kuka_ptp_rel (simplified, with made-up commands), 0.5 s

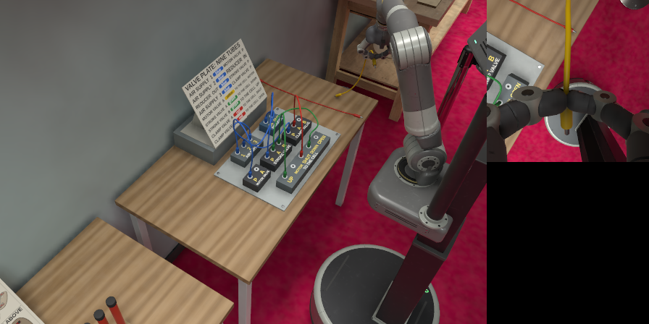R joints -32 20 -89 107 1 70 67, 412 -360 1262, 10 -22 -97, -86 -51 3, 0, tips 0 -13 159, 30 103 173, 0 8 162, -30 94 176. Torso joints 859. Base. Camera -70 1207 2344, 39 -55 -74, -81 -59 0

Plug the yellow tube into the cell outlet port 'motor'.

PTP_REL {A1 -21.33, A2 13.44, A3 -15.44, A4 11.36, A5 13.12, A6 -6.69, A7 8.44}
GRIP(0.5)
SET_thumb({thumb_x 0.0, thumb_y 0.1, thumb_z 0.9})
SET_middle({middle_x 0.0, middle_y -0.2, middle_z 0.9})
